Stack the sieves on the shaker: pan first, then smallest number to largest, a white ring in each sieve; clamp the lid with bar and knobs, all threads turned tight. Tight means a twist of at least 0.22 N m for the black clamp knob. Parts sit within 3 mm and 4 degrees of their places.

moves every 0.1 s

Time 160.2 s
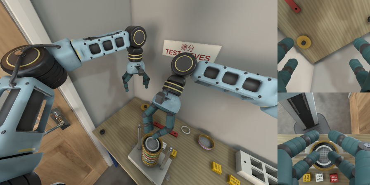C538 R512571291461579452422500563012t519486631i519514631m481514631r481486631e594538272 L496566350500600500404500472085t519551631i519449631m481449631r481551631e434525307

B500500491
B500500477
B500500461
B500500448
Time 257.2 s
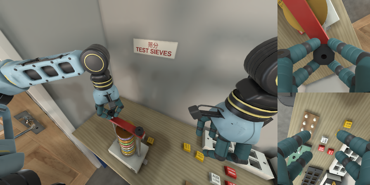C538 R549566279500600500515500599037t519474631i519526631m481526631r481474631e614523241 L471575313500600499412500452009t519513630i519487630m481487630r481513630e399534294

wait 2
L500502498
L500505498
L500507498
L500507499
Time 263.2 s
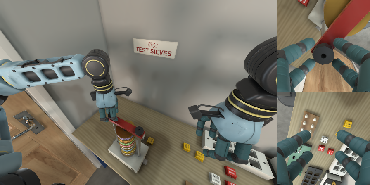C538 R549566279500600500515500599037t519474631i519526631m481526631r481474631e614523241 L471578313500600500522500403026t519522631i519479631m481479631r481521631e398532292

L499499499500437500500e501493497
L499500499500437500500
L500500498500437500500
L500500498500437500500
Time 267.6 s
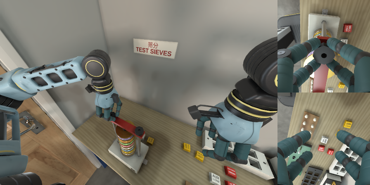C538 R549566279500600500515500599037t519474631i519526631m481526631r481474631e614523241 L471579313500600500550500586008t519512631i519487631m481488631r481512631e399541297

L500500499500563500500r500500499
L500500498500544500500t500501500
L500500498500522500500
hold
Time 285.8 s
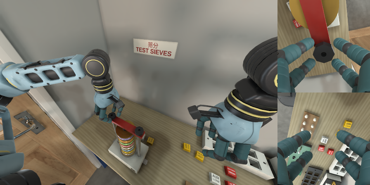C538 R549566279500600500515500599037t519474631i519526631m481526631r481474631e614523241 L471578313500600500438500421027t519522631i519478631m481479631r481521631e398535294

L500499499500437500500
L500499498500437500500
L500500498501438500500
L500500499501441500500e500494497
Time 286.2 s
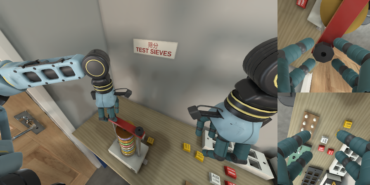C538 R549566279500600500515500599037t519474631i519526631m481526631r481474631e614523241 L471578313500600500511500401027t519522631i519478631m481479631r481521631e398533293

L500501499500459500500
L499503499
L500503499500494500500
hold
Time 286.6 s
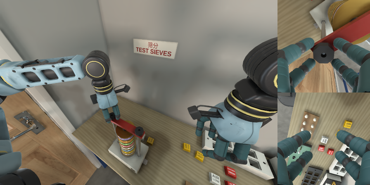C538 R549566279500600500515500599037t519474631i519526631m481526631r481474631e614523241 L471579313500600500546500411027t519522631i519478631m481479631r481521631e398532292

L500500499
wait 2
Lt500496501i500505500m500506500r500495500
hold
Lt500496500i500505500m500506500r500495500
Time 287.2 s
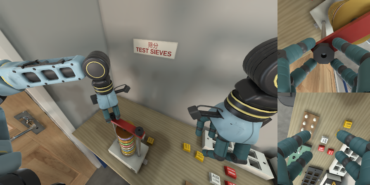C538 R549566279500600500515500599037t519474631i519526631m481526631r481474631e614523241 L471579313500600500546500411021t519519631i519481631m481482631r481518631e398532292

Lt500494500i500505500m500504500r500495500
Lt500493498i500509497m500510497r500490497
Lt500497500i500503500m500502500r500498500
Lt500495498i500508497m500509497r500492497
Lt500497498i500506498m500507497r500493497
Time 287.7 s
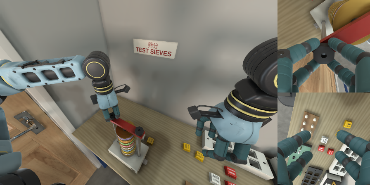C538 R549566279500600500515500599037t519474631i519526631m481526631r481474631e614523241 L471579313500600500546500411010t519513631i519487631m481487631r481513631e398532292

L500499499500512500500i500505498r500494497
L500499499500533500500t499499499i500503499m500505498r500495498
L500499499500551500500t499498500i500505498m500506498r500494498
L500499498500561500500t499495498i500509496m500509496r500490496e501504502
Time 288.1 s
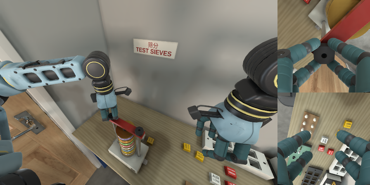C538 R549566279500600500515500599037t519474631i519526631m481526631r481474631e614523241 L471579313500600500515500401010t519513630i519487630m481488631r481513631e398533293

L500499498500563500500t500493497i500511495m500512495r500487494
L500499498500564500500t500493497i500512495m500513494r500486494
L500499498500564500500e501504503
L500499498500564500500i500512495
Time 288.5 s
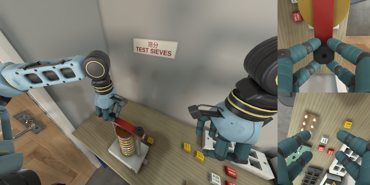C538 R549566279500600500515500599037t519474631i519526631m481526631r481474631e614523241 L471579313500600500441500420008t519512630i519488630m481489630r481512630e398535293

L500499498500564500500
L500499498500564500500e501504503
L500499498500564500500
L500499498500564500500
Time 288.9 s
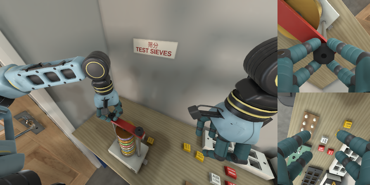C538 R549566279500600500515500599037t519474631i519526631m481526631r481474631e614523241 L471580313500600500401500486007t519512630i519488630m481489630r481512630e398537294

L500499498500563500500e501505503
L500499499500563500500
L500499499500564500500
L499499499500564500500e502502502
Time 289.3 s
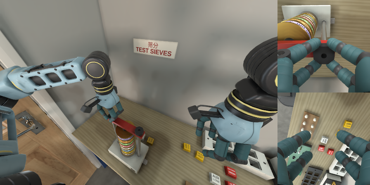C538 R549566279500600500515500599037t519474631i519526631m481526631r481474631e614523241 L471580313500600500420500560007t519512630i519488630m481489630r481512630e398539295

L499499499500564500500
L499499499501564500500
L499499499501564500500
L499499499500564500500e501503502
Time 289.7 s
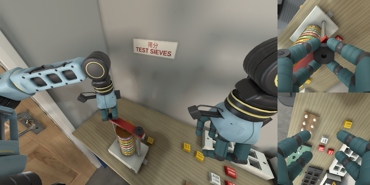C538 R549566279500600500515500599037t519474631i519526631m481526631r481474631e614523241 L471580313500600500488500599007t519512630i519488630m481489630r481512630e398540296

L500499499500563500500
L500499499500563500500
L499499499501564500500
L500499499500564500500t500498500i500508497m500508497r500492497e501503502
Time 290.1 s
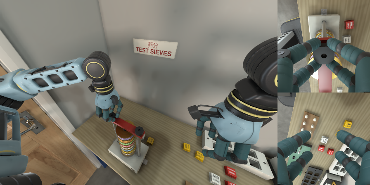C538 R549566279500600500515500599037t519474631i519526631m481526631r481474631e614523241 L471580313500600500561500579007t519512629i519488630m481489630r481512630e398542297

L500499499500552500500
L500499499500531500500
Li500507497m500507497
hold
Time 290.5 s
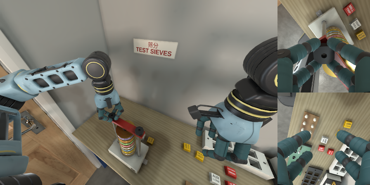C538 R549566279500600500515500599037t519474631i519526631m481526631r481474631e614523241 L471580313500600500590500543008t519512630i519488630m481489630r481512630e399542297

hold
L500497499500496500500i500506498m500505498r500494498
L500495499500489500500t500499499i500502499m500502499r500498499
L500495499500471500500t500501500i500499500m500499500r500501500
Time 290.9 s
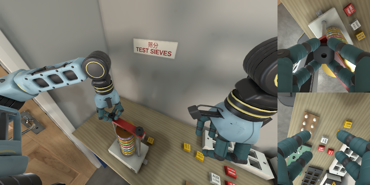C538 R549566279500600500515500599037t519474631i519526631m481526631r481474631e614523241 L471579313500600500588500547009t519513630i519487630m481488631r481513631e399542297

L500496499501453500500t500503500i500497500m500497500r500503500
L500498499500441500500t500505500i500494500m500496499r500506500e500494498
L500499499500437500500t500507500i500491500m500493499r500508500
L500499499500436500500t499506500i500491500r500508500
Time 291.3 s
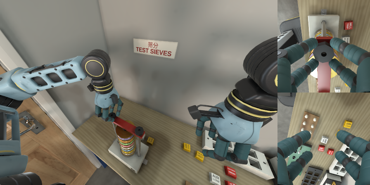C538 R549566279500600500515500599037t519474631i519526631m481526631r481474631e614523241 L471578313500600500542500591019t519518630i519482630m481483630r481518631e398540296

L500500499500436500500i500496501m500495501r500505501e500494498
L500500499500435500500m500498501r500501501
L500500499500435500500t500500501i500501501
L500499498500436500500i500501500r500499500
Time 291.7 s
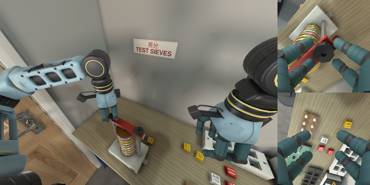C538 R549566279500600500515500599037t519474631i519526631m481526631r481474631e614523241 L471578313500600500464500593027t518522631i519478631m481479631r481522632e398539295

L500499498500436500500e500495498
L500499499500436500500
L500500499500436500500
L500500499500436500500e500494498
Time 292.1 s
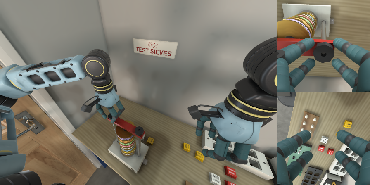C538 R549566279500600500515500599037t519474631i519526631m481526631r481474631e614523241 L471578313500600500408500539026t519521631i519479631m481479631r481521631e398537295

L500500499500436500500
L500499499500435500500
L500499499500439500500
L500501499500458500500e499495497
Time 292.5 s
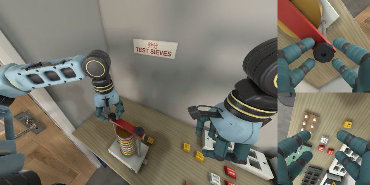C538 R549566279500600500515500599037t519474631i519526631m481526631r481474631e614523241 L471579313500600500407500462026t519521631i519479631m481479631r481521631e398536294

L499503499500479500500
hold
hold
hold
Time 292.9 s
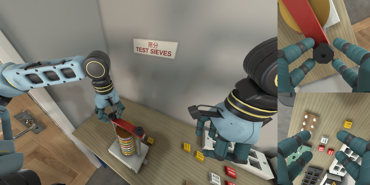C538 R549566279500600500515500599037t519474631i519526631m481526631r481474631e614523241 L471579313500600500416500446026t519521631i519479631m481479631r481521631e398535293

Lt500494500i500505500m500505500r500494500
hold
Lt500494500i500505500m500505500
Lt500496500i500505500m500506500r500495500
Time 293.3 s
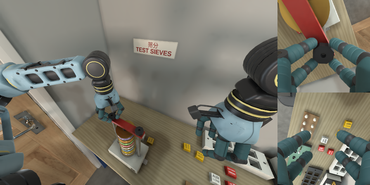C538 R549566279500600500515500599037t519474631i519526631m481526631r481474631e614523241 L471579313500600500416500446015t519515631i519483631m481483631r481516631e398535293

Lt500498499i500501499m500502499r500498499
Lt500494498i500508498m500509497r500491497
Lt500490496i500514495m500514494r500486494
Li500512495m500512495r500488495
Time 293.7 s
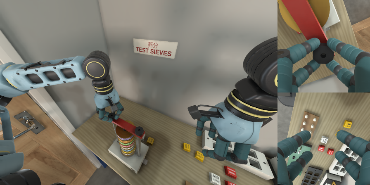C538 R549566279500600500515500599037t519474631i519526631m481526631r481474631e614523241 L471579313500600500416500446008t519512631i519487630m481487630r481511630e398535293

L500500499500503500500i500510496r500490496
L500499499500520500500t500494498m500509497r500492497
L500499499500540500500i500508497
L500499498500554500500m500508497
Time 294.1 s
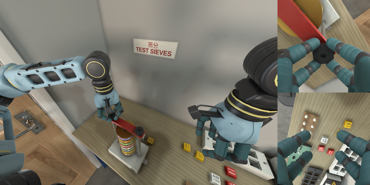C538 R549566279500600500515500599037t519474631i519526631m481526631r481474631e614523241 L471579313500600499404500473008t519511630i519486630m481489630r481511630e398536294

L500500498500559500500m500507497
L500499498500560500500t499497499i500508497m500505498r500492497e501503502
L500499498500560500500r500493497
L500499498500560500500
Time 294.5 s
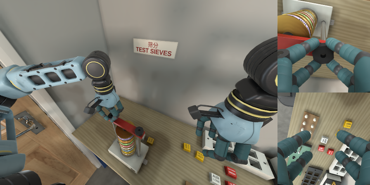C538 R549566279500600500515500599037t519474631i519526631m481526631r481474631e614523241 L471579313500600500411500545008t519510630i519486630m481489630r481512630e398537294

L500499498500560500500t499498499i500507497m500504498r500493497
L500499498500560500500m500502499r500493497e501503502
L500499498500556500500i500506498r500494498
L499499498500539500500m500501500
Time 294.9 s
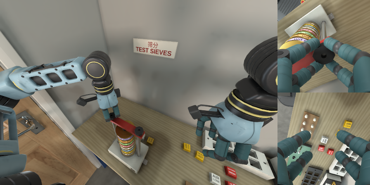C538 R549566279500600500515500599037t519474631i519526631m481526631r481474631e613523241 L471579313500600500461500592004t520507629i519487630m481493628r481511630e398539295

L499498498500520500500
Lt498501501i500505499m500498501r500496499
Lt498502501i500503499m500496501r500497499
Lt498503502i500502500m500495502r500498500
L499499499500504500500t498504501i500501500m500494502r500499500
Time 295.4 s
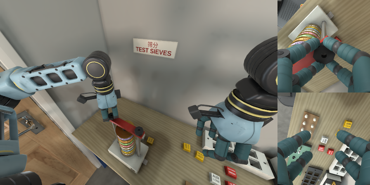C538 R549566279500600500515500599037t519474631i519526631m481526631r481474631e613523241 L471579313499600499470500595004t521507629i519487630m481494628r481511630e398539295

L499499499500522500500
L498499498500539499500t498504501i500501500m500493502r500499500
L498498498501535499500e500502500
L498498499501520500500r500499500
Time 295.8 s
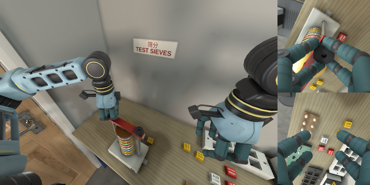C538 R549566279500600500515500599037t519474631i519526631m481526631r481474631e613523241 L471579313500600500502500600004t521506629i519486631m481495628r481512631e398540296

Li500501500
Lt497506502r500499500
L498498499
Lt498506503r500500499
Lt498509503i500498500m500488503r500503500
Lt498516502i500493500m500483503r500509500
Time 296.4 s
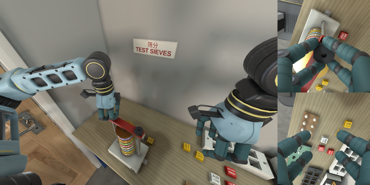C538 R549566279500600500515500599037t519474631i519526631m481526631r481474631e613523241 L471580313500600500508500600005t522506629i519485631m481495628r481513631e398540296

Lt498520502i500489500m500479503r500513500
Lt498521502i500490500m500477503
Lt498511501m500479503r500507500
Lt499504500m500491501
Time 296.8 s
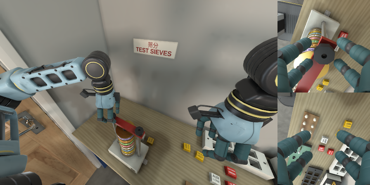C538 R549566279500600500515500599037t519474631i519526631m481526631r481474631e614523241 L471579313500600500509500600036t519527631i519474631m481473631r481525631e398540296

Lt499500500m500498500
L501498500m500502500r500501500
L501490499
L500480498
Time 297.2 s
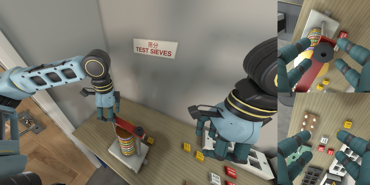C538 R549566279500600500515500599037t519474631i519526631m481526631r481474631e614523241 L471577313500600500509500600037t519527631i519474631m481473631r481526631e398540296

L500474498
L500474499
L500482499
hold
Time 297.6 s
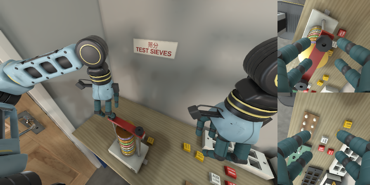C538 R549566279500600500515500599037t519474631i519526631m481526631r481474631e614523241 L471570313500600500509500600037t519527631i519474631m481474631r481526631e400537296

hold
hold
L508498510t500506500i500494500m500494500r500506500e509494505
L516496523t500517500i500482500m500482500r500518500
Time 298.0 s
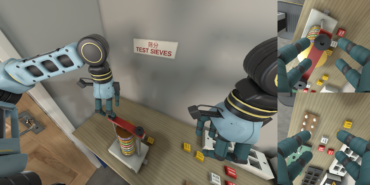C538 R549566279500600500515500599037t519474631i519526631m481526631r481474631e614523241 L472569315500600500509500600042t519530631i519471631m481471631r481528631e401536297

L526496537t500528500i500471500m500471500r500529500
L532497545t500531500i500466500m500466500r500534500
L535498550r500526499
L536497551t500513499e546493521
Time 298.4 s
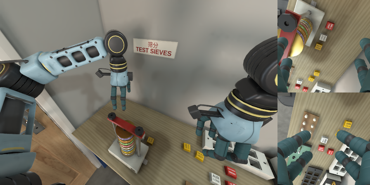C538 R549566279500600500515500599037t519474631i519526631m481526631r481474631e613523241 L483568331499600499509501600109t519562632i519437632m481437632r481562632e413534304

L534496548501500499500i500494499r500506499e545493517
L531495544e544494513
L525496536e539496510
L520497529
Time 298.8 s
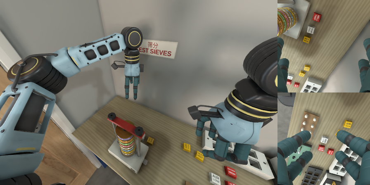C538 R549566279500600500515500599037t519474631i519526631m481526631r481474631e613523241 L494566347500600499509501600112t519566631i519434631m481434631r481566631e429532309

L512498517
hold
hold
L499499499
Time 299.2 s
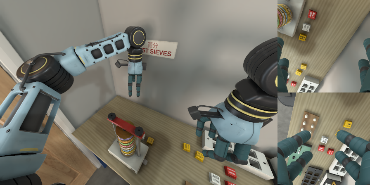C538 R549566279500600500515500599037t519474631i519526631m481526631r481474631e614523241 L496566350500600500509500600112t519566631i519434631m481434631r481566631e433531310

hold
hold
hold
hold
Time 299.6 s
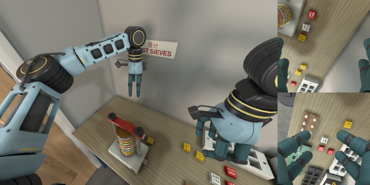C538 R549566279500600500515500599037t519474631i519526631m481526631r481474631e613523241 L496566350500600500509500600112t519566631i519434631m481434631r481566631e433531310

hold
hold
hold
hold
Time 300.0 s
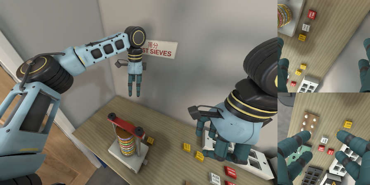C538 R549566279500600500515500599037t519474631i519526631m481526631r481474631e614523241 L496566350500600500509500600112t519566631i519434631m481434631r481566631e433531310

done
